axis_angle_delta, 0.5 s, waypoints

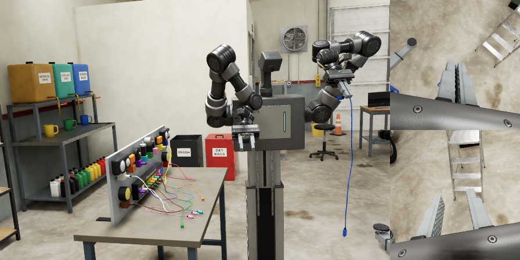R 528 -140 1272, 88 0 -47, 0 -100 0, 33. L 432 273 1453, 68 18 -71, 26 -97 0, 3. Base. Camera 1842 -238 1584, -98 -8 -17, -7 100 -5

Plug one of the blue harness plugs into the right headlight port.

right position: 0.0 0.0 0.0
left position: 0.0 0.0 0.1; rotation: 0.41 -0.86 -0.31 0.3; gripper: 0.4
base: -0.9 0.0 0.1
